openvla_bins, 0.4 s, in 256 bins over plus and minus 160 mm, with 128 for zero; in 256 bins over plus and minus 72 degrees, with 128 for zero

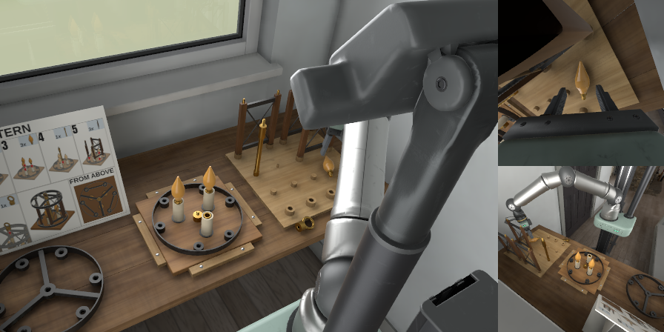R 262 -39 1399, -26 80 54, 96 20 18, 56. Camera 1719, 10 -74 -67

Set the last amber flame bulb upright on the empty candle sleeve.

124 147 143 128 128 128 131
